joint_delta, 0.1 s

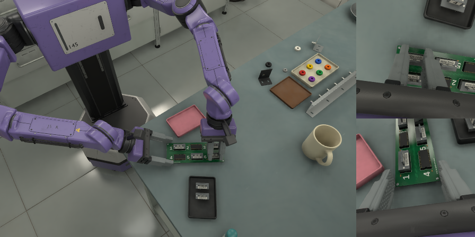R joints 91 33 78 88 97 21 -18, 636 26 21, 45 74 -50, 86 -52 0, 69. L joints 105 14 61 44 100 74 -28, 730 137 36, 31 -18 -93, -52 -85 0, 23. Torso joints 639. Camera 954 -143 767, -45 30 -84, 54 84 0

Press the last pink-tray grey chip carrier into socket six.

R502500498502498501504496 L500499500497500502498515
